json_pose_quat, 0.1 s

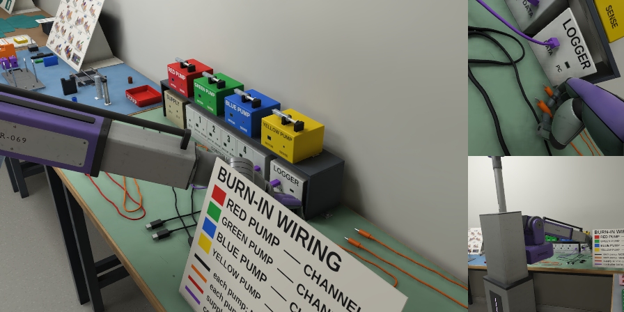R 766 -30 798, 18 -25 -95, 82 57 1, 0, tips 17 37 104, 18 64 104, 6 36 86, -9 31 78, -18 32 70. Base. Camera 483 -861 1530, 16 84 -51, 98 -20 -1
{"arm": {"position": [0.766, -0.030, 0.798], "rotation": [0.139, 0.459, 0.875, -0.068], "gripper": 0.000, "thumb": [0.017, 0.037, 0.104], "index": [0.018, 0.064, 0.104], "middle": [0.006, 0.036, 0.086], "ring": [-0.009, 0.031, 0.078], "little": [-0.018, 0.032, 0.070]}, "base": [0.000, 0.000, 0.000]}

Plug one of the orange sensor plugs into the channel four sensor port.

{"arm": {"position": [0.765, -0.031, 0.793], "rotation": [0.138, 0.457, 0.876, -0.071], "thumb": [0.017, 0.039, 0.103], "index": [0.018, 0.065, 0.105], "ring": [-0.009, 0.031, 0.077]}}
